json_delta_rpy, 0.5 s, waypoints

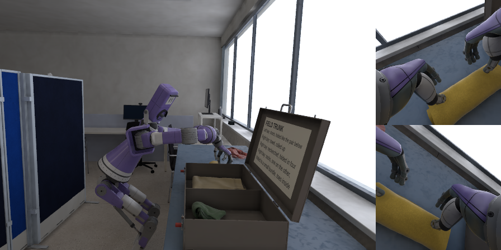R 617 -67 75, -13 3 -99, 99 0 -13, 36, tips 15 21 124, 21 72 125, 4 72 125, -13 73 121. L 615 72 75, -9 -27 -96, -99 13 5, 35, tips 15 -22 124, 21 -72 125, 4 -72 125, -12 -73 122. Base. Camera 323 -1717 543, 3 99 -12, 100 -2 3

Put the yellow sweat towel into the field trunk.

{"right": {"position": {"x": -32.7, "y": 54.3, "z": 19.4}, "rotation": {"roll": -2.1, "pitch": -14.3, "yaw": 0.2}, "grip": 0.88, "thumb": {"thumb_x": -0.1, "thumb_y": -24.6, "thumb_z": 0.1}, "index": {"index_x": 0.0, "index_y": 25.3, "index_z": 0.2}, "middle": {"middle_x": -0.1, "middle_y": 25.2, "middle_z": 0.1}, "ring": {"ring_x": 0.0, "ring_y": 25.0, "ring_z": 0.2}}, "left": {"position": {"x": -97.1, "y": 131.2, "z": 112.5}, "rotation": {"roll": 7.4, "pitch": -20.1, "yaw": 0.5}, "grip": 0.62, "thumb": {"thumb_x": 0.0, "thumb_y": 12.0, "thumb_z": 0.0}, "index": {"index_x": 0.0, "index_y": -12.0, "index_z": 0.0}, "middle": {"middle_x": 0.0, "middle_y": -12.4, "middle_z": 0.0}, "ring": {"ring_x": 0.0, "ring_y": -12.0, "ring_z": 0.0}}, "base": {"forward": -0.1, "left": 0.0, "turn_left": 0.0}}
